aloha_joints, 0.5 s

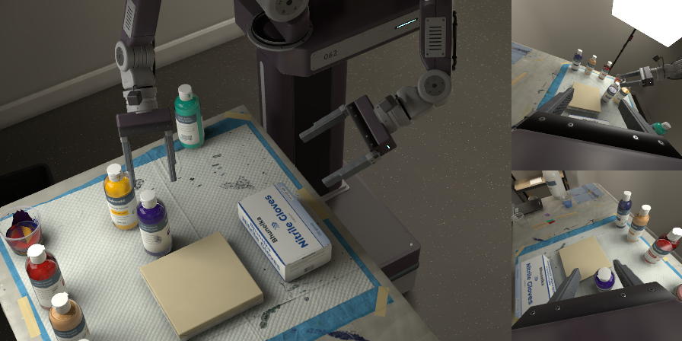R joints 95 45 118 86 41 19, 195 -584 984, 63 -24 -74, -27 -96 8, 73. L joints -33 62 67 80 59 72, 409 -310 1087, -21 -87 -44, -97 13 20, 100. Torso joints 763. Camera 1376 -936 2306, -60 31 -74, 49 87 -4
[-0.584, 1.080, 1.170, 1.394, 1.031, 1.248, 0.91, 1.663, 0.789, 2.051, 1.502, 0.712, 0.329, 0.67, 0.763]

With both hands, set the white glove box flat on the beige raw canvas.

[-0.585, 1.081, 1.170, 1.394, 1.030, 1.248, 0.91, 1.564, 0.595, 2.198, 1.421, 0.574, 0.154, 0.96, 0.763]
